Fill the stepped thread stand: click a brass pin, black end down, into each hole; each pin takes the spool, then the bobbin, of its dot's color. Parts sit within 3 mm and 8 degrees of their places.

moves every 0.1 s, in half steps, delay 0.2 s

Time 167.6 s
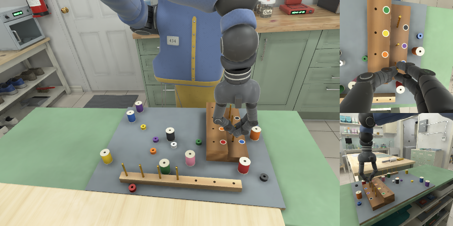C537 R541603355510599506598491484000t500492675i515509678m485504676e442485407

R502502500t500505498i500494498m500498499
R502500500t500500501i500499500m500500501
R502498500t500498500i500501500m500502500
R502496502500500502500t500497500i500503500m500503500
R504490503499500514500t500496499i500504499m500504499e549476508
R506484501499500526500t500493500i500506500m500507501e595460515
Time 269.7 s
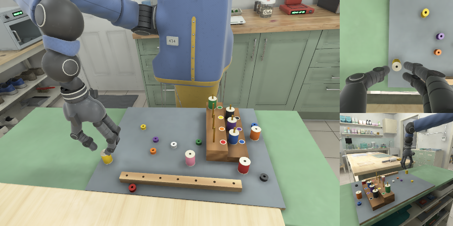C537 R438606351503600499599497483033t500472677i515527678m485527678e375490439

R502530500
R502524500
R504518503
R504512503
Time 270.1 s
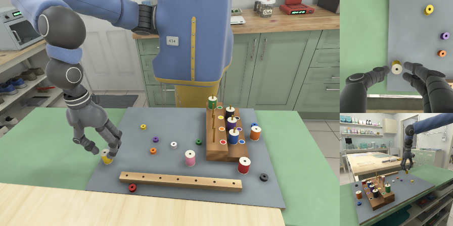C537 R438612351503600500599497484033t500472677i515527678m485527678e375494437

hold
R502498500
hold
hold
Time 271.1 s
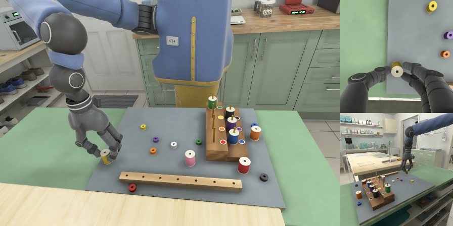C537 R438614351503600499599497484023t500477677i515523678m485522678e374495436

Rt500503499i500497499m500497499
Rt500510496i500493497m500493497
Rt500517493i500489495m500489495
Rt500518492i500488495m500488495
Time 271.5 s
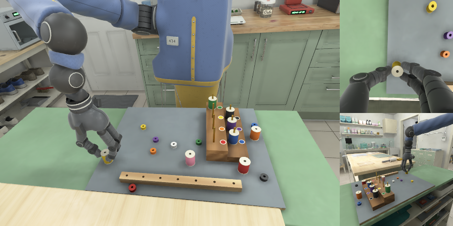C537 R438614351503600499599497484019t500478677i515520678m485519679e374495436

Rt500518493i500487495m500488495
R502494500e504496499
R502490500
R504484503i500486495
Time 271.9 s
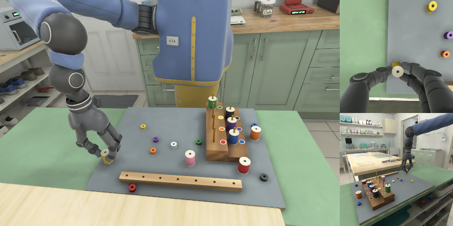C537 R438614351503600499599497484016t500480676i515520678m485518678e375494437

R505480503
R515474505
R531470510
R557466520
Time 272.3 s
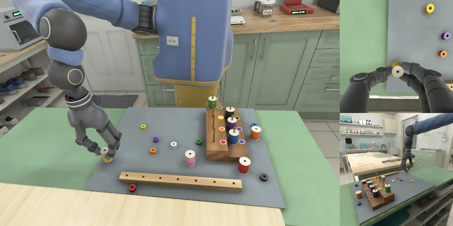C537 R439611351503600499599496484016t500480676i515520678m485518678e375492437

R582464527e531478486
R594464529e540476482
R598464532e541480480
R600464532e543482478
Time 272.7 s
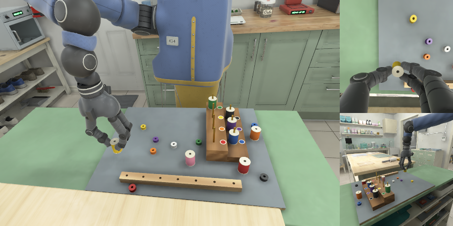C537 R452604355503600499599497484016t500480676i515520678m485518678e382487435

R600462532e545480478
R600462532e547480479
R598462532e549482479
R598464532e551484480
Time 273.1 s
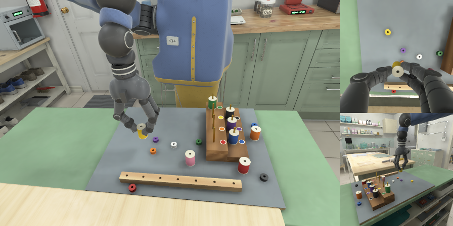C537 R474596362503600499599497484016t500480676i515520678m485518678e392481431

R600464532e555482478
R600464532e557482479
R600464532e559482481
R600466532e563484482
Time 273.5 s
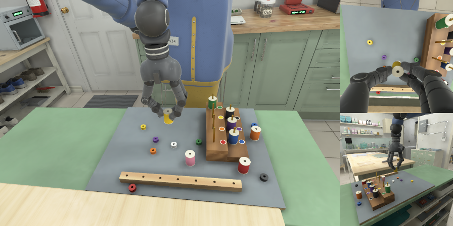C537 R496588369503600499599497484016t500480676i515520678m485518678e405476426

R598466532e563486482
R592470531e560488484
R580472526e556488487
R559478520
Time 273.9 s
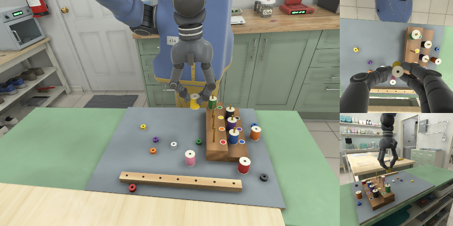C537 R517581375503600499599497484016t500480676i515520678m485518678e420471423

R538486512
R517500505
R505512503500502500500
R502512502
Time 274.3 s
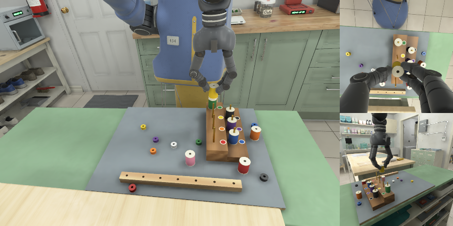C537 R529577379503600499599497484016t500480676i515520678m485518678e427470422

R504506501
hold
hold
hold
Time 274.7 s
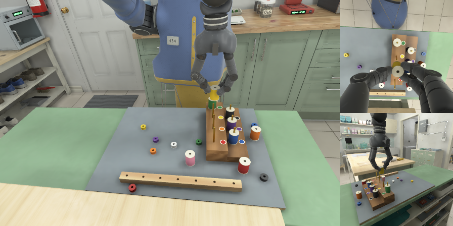C537 R529580379503600499599497484016t500480676i515520678m485518678e427471421

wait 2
R500506508498500498500
R501514516496500497500
R501518516496500497500
R502520511496500499500
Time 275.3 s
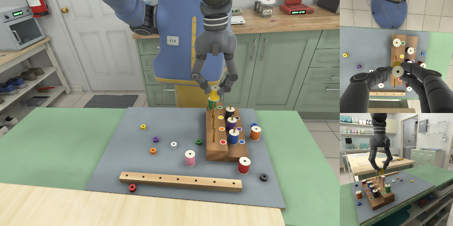C537 R529581380504600498599496483016t500480676i515520678m485518678e425472420

R501520506
R502516502
R502512502
R502508502
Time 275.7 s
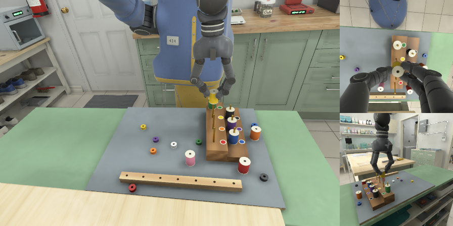C537 R528585382505600496599495484016t500480676i515520678m485518678e424475419

hold
hold
R504494501e501496504
R502484498e500488508
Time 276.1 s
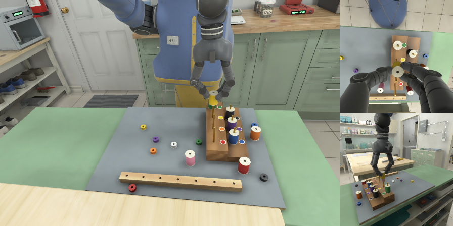C537 R528586382505600496598495484016t500480676i515520677m485518678e423475418

R502472492e500486510
R501464486
R500474488
R501486494
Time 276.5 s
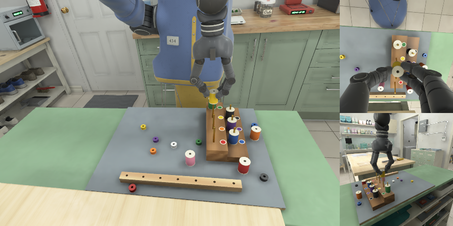C537 R528582380505600496599495484016t500480676i515520678m485518678e424472421

hold
hold
R502498500
hold
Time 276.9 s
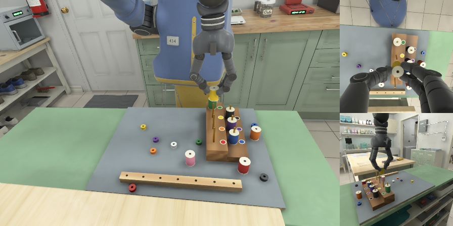C537 R528580379505600496599495484016t500480676i515520678m485518678e424471421

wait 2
R504506509
R507512518498500500500
R505518517
R504520513
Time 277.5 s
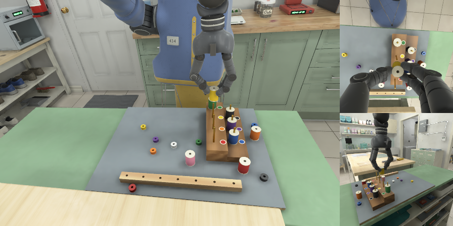C537 R528581380505600496599495484016t500480676i515520678m485518678e424472421

R505520505
R504516503
R502512500
R502508500
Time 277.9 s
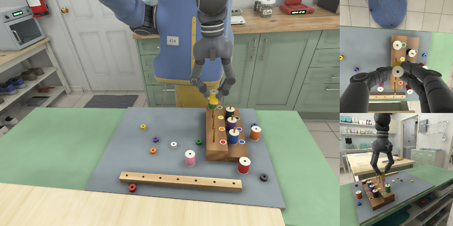C537 R529586382505600496598494484016t500480676i515520678m485518678e423475419

hold
hold
hold
R502494502
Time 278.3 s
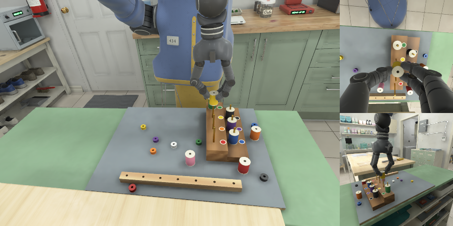C537 R529586382505600496598494484016t500480676i515520677m485518678e423475419

R502484500e500488508
R502472492
R501464486
R500474488
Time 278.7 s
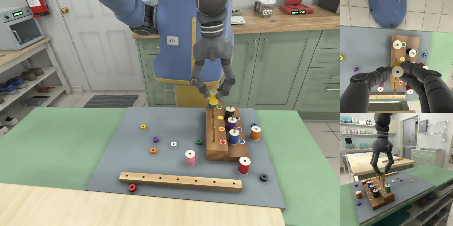C537 R528583381505600496598494484016t500480676i515520678m485518678e424473420

R501486494
R502494498
hold
hold
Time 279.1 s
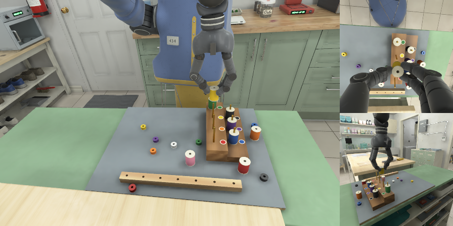C537 R528580379505600496598494484016t500480676i515520678m485518678e424471421

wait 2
R504506509498500502500
R505514517
R505518517
R504520513
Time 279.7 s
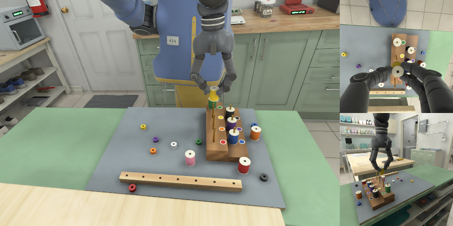C537 R528581380504600495599495484016t500480676i515520678m485518678e424472421

R505520507
R504516503
R502512500
R502508500
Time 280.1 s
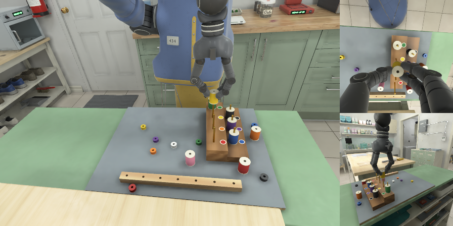C537 R529586382504600495599495484016t500480676i515520678m485518678e424474419

R502504502
hold
hold
R504498501
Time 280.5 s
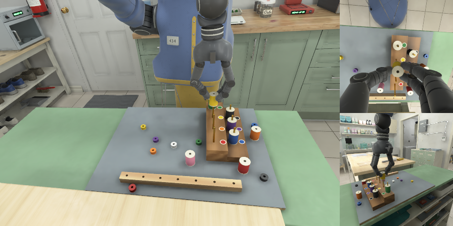C537 R528587382504600495599495484016t500480676i515520678m485518678e424475419

hold
hold
R502510500
R502524500e502512492
R502540500e501520486
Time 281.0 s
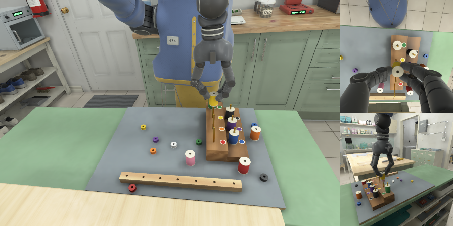C537 R529588382504600495599495484016t500480676i515520678m485518678e424475418

R502548500e500528480
R502546500
R502536500
R502524500
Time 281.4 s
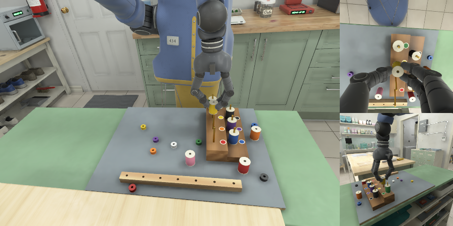C537 R529598382504600495599495484016t500480676i515520677m485518678e425480415

R502512500
R502504500
hold
hold
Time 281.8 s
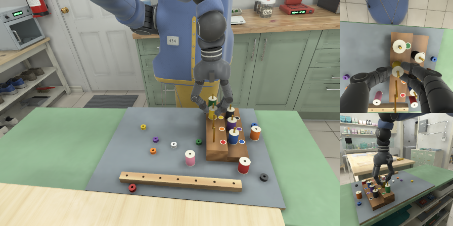C537 R528602382504600495599495484016t500480676i515520677m485518678e425483413

R502496500t500508497i500493498m500494498
R504494501t500501500i500499500m500499500
Rt500499500i500501500m500502500
R502494502t500498500i500503500m500503500
R502488502t500497500i500504500m500504500
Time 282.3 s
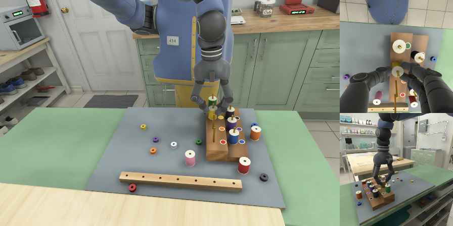C537 R529601382504600495599495484019t500479677i515521678m485519678e425482413

R502478500t500494500i500506500m500507500
R502464500t500494500i500506500
R504456501t500496500i500503500e498476518
R506458489
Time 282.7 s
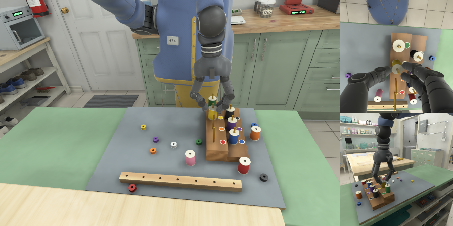C537 R529596382505600495599495484030t500473677i515526678m485525678e424480415

R512468470502502500500
R520480443
R526490420502502502500
R531502408502504502500e560510475
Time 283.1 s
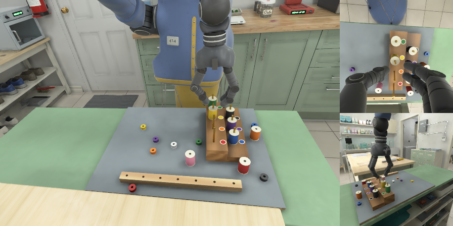C537 R531589375505600496598495483033t500472677i515528678m485527678e428477416

R533514405502504500500e563518472
R534524403500504500500e566528468
R531532404500504500500
R530536410500504500500
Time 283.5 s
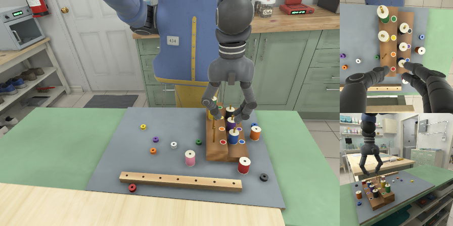C537 R537592353504600498598496480033t500472677i515528678m485527678e442481410

R526538420
R520536441498502502500
R511534465498502502500
R507528487498502500500
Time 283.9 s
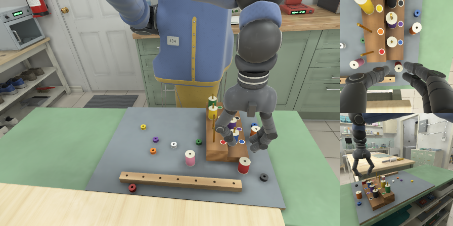C537 R542601336503600500597497478033t500472677i515528678m485527678e455489403

R500520498
R500512502
R502504502e502502498
R502500502
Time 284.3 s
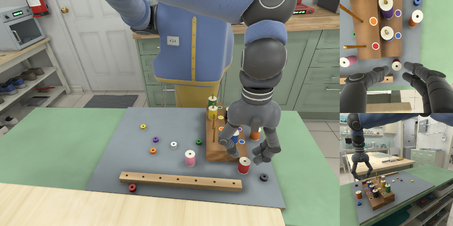C537 R542606333503600499597497477033t500472677i515528678m485527678e456493401

hold
hold
hold
hold
hold
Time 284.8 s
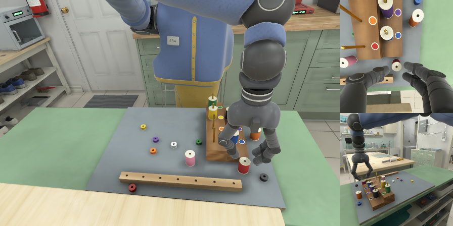C537 R542606334503600499597497477033t500472677i515528678m485527678e456492402

hold
R500498502
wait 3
R502512502
R502524502
R502528500
R502524500
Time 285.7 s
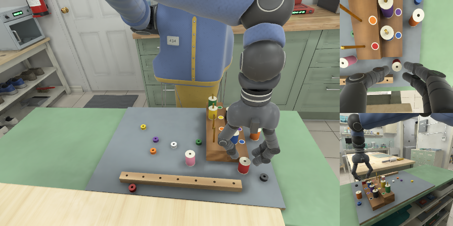C537 R542608334503600499597497477033t500472677i515528678m485527678e456494401

R502518502
R500512502
R500506502
hold
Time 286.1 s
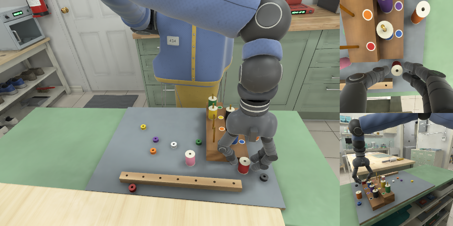C537 R542613334503600499597497477033t500472677i515528678m485527678e456497399

hold
hold
Rt500505500i500495500m500495500
hold
Rt500505500m500495500
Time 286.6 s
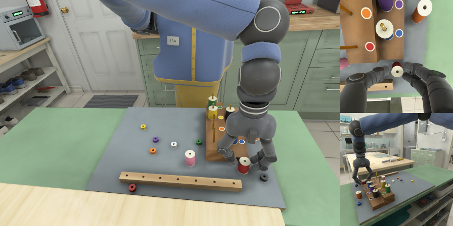C537 R542614334503600499597497477031t500473677i515527678m485526678e456497399

Rt500505500i500495500m500495500
Rt500505500i500495500m500495500
Rt500505500m500495500
Rt500501500i500499500m500499500
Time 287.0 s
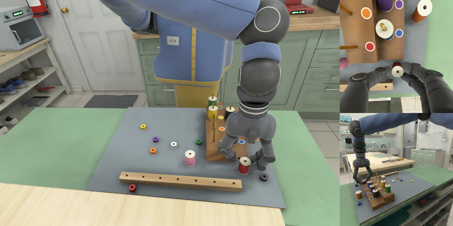C537 R542614334503600499597497477020t500478677i515522678m485520678e456497399

Rt500507497i500495498m500495498
Rt500514494i500490496m500490496
Rt500518492i500486495m500487495
R502496502
R502492502i500486495m500487495
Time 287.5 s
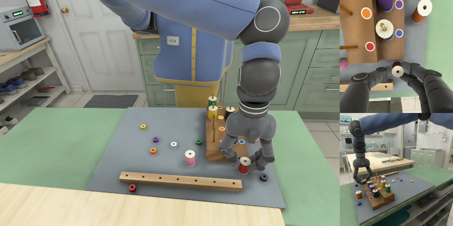C537 R542614334503600499597497477017t500480676i515521678m485519678e456497399

R502488502
R500482502
R495462505
R485432513502498500500e492458521
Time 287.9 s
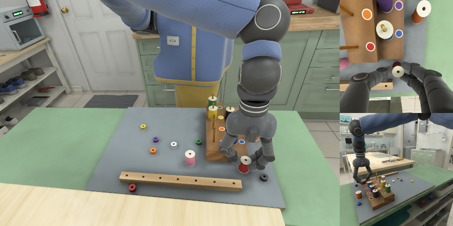C537 R542613334503600499597497477016t500481676i515520678m485518678e455496400

R468418528502496500500e471444531
R450420545500494500500
R438424553500494500500
R437422551500494500500
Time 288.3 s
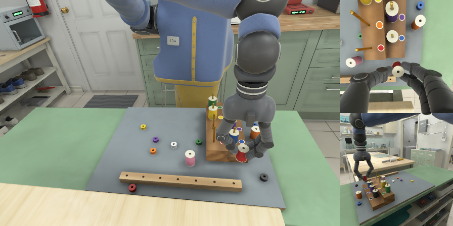C537 R537598338503600499598497479016t500481676i515520678m485518678e448485406

R449422543
R467426530502496502500e474454538
R484452517e493468525
R496488507
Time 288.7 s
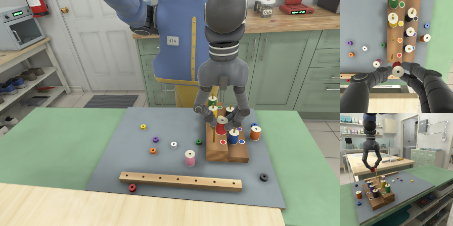C537 R525582348504600498598496483016t500481676i515520678m485518678e435474416

R502510500
R502510498502500500500
hold
hold
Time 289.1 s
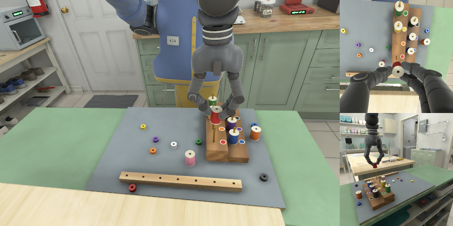C537 R524579349503600499599497484016t500481676i515520678m485518678e435473416

hold
hold
hold
hold
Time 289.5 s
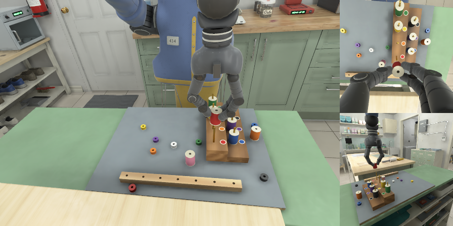C537 R523580349503600500599497484016t500481676i515520678m485518678e435473416

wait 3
R504500503
hold
R504498501
hold
R502498502
R500506508500500498500
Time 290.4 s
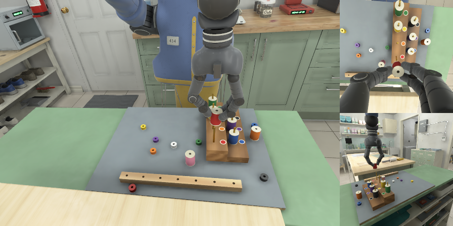C537 R524580349503600500599497484016t500481676i515520678m485518678e435473416

R501512515501500496500
R501518515501500496500
R500520508
R501518504500500498500
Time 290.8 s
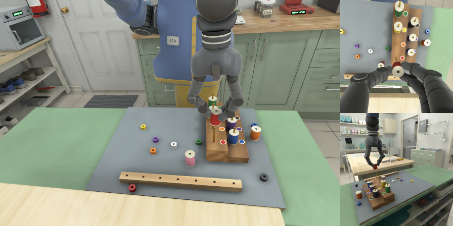C537 R524582351505600500599495484016t500481676i515520678m485518678e432475416

R502516502
R502512502
R504508503
R504504501
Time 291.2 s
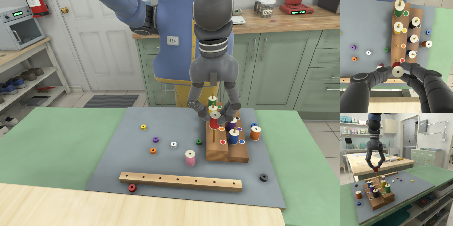C537 R523586352506600500598494484016t500481676i515520678m485518678e430478414

R502500500
Rt500515494i500485494
hold
R504500501
